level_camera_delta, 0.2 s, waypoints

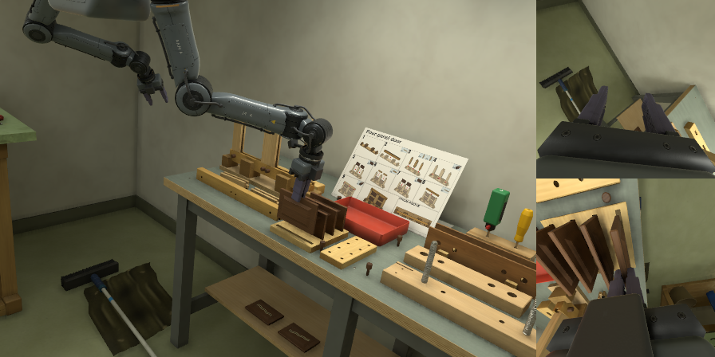R 151 507 1263, -11 99 11, -71 0 -71, 8. L -424 414 1954, 24 79 57, 96 -30 0, 58. Base. Camera 1452, 4 34 94, 99 -12 0

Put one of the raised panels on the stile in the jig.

R485470521504501502492 B500500500
